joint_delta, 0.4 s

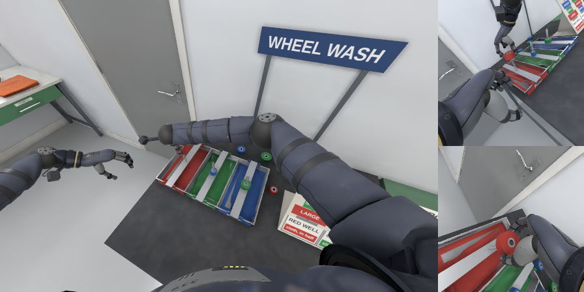R joints 78 -5 -102 66 44 -72 84, 602 104 160, 1 -7 -100, 100 -1 1, 51, tips 15 13 124, 24 79 125, 6 79 125, -10 43 56, -22 42 51. L joints 42 64 -55 75 130 -64 -70, 504 343 166, -10 -34 -93, -50 83 -25, 60, tips 15 -9 124, 21 -84 125, 4 -84 125, -13 -84 122, -27 -86 109. Torso joints 848. Base. Head -8 50. Camera 127 -10 716, 64 -9 -77, -14 -99 0

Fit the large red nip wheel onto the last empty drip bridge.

R470504535496461486482485t500514499i499493499m500493499r500500500l500500500 L500500500500500500500499t500500500i500500500m500500500r500501500l500501501 B500500500
